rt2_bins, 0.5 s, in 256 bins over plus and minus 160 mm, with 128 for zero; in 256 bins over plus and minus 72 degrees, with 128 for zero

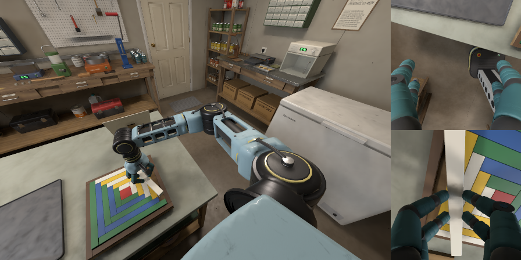R 476 -120 81, 0 0 -100, -7 100 0, 16, tips 19 -16 130, 19 16 130, -19 16 130, -19 -16 130. L 393 412 303, 0 0 -100, 0 -100 0, 112, tips 19 66 131, 19 -66 131, -19 -66 131, -19 66 131. Base. Head -47 42. Camera 110 -60 612, 50 -55 -67, -73 -68 0

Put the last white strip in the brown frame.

0 124 112 116 128 128 107 251 128 128 128 128 128 128 128 128 128 128 128 128 128 128 128 128 128 128 0 128 128 128 128 128 128 128 128 128 128 128 128 128 128 128 128 128
